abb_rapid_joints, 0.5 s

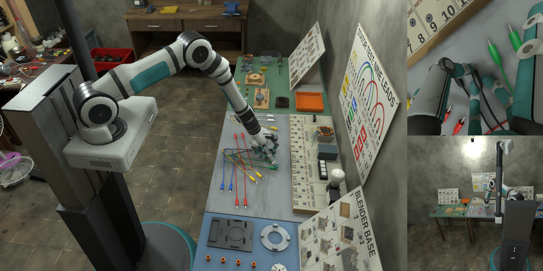R joints -40 70 85 -84 17 -63, 608 355 19, 48 1 -88, -88 -4 -48, 20, tips 0 -18 145, 105 -34 136, 11 15 145, -11 14 145, -100 -32 139. Torso joints 840. Base. Camera 571 -670 1017, -19 73 -66, 98 19 -7
MoveAbsJ [-39.5,70.1,84.8,-84.0,17.5,-62.6], vmax, fine, tool0;
g_MoveTo 20.2;
Set_thumb [0.0,-17.5,144.6];
Set_index [104.8,-34.4,136.3];
Set_middle [11.2,15.1,144.6];
Set_ring [-11.1,14.1,144.9];
Set_little [-99.6,-32.5,138.7];
Set_torso [840.1];
Set_base [0.0,0.0,0.0];

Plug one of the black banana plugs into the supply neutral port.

MoveAbsJ [-43.3,72.3,90.3,-121.6,32.3,-21.7], vmax, fine, tool0;
g_MoveTo 31.8;
Set_thumb [0.0,-23.6,146.3];
Set_index [112.2,-36.5,130.0];
Set_middle [14.5,19.5,147.6];
Set_ring [-13.8,19.1,146.8];
Set_little [-113.0,-36.6,129.0];
Set_base [0.0,0.1,0.0];
